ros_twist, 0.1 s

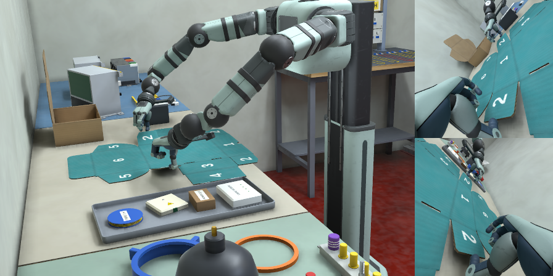R 614 -181 34, 15 26 -95, 47 83 30, 31, tips 13 9 91, 13 70 91, 5 37 62, -9 34 55. L 618 176 34, 17 -26 -95, -47 82 -31, 33, tips 12 -7 92, 13 -70 92, 5 -36 62, -8 -34 56. Base. Camera 872 1570 537, -26 -92 -29, -96 29 -5

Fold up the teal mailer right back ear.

right_twist: {linear: {x: -0.001, y: 0.057, z: 0.080}, angular: {x: 0.00, y: 0.00, z: 0.00}}
right_gripper: {position: 0.029}
right_thumb: {thumb_x: 0.000, thumb_y: 0.000, thumb_z: 0.000}
right_index: {index_x: 0.000, index_y: 0.000, index_z: 0.000}
right_middle: {middle_x: 0.000, middle_y: 0.000, middle_z: 0.000}
right_ring: {ring_x: 0.000, ring_y: 0.000, ring_z: 0.000}
left_twist: {linear: {x: -0.001, y: -0.051, z: 0.081}, angular: {x: 0.00, y: 0.00, z: 0.00}}
left_gripper: {position: 0.029}
left_thumb: {thumb_x: 0.000, thumb_y: 0.000, thumb_z: 0.000}
left_index: {index_x: 0.000, index_y: 0.000, index_z: 0.000}
left_middle: {middle_x: 0.000, middle_y: 0.000, middle_z: 0.000}
left_ring: {ring_x: 0.000, ring_y: 0.000, ring_z: 0.000}
cmd_vel: {linear: {x: 0.000, y: 0.000}, angular: {z: 0.00}}
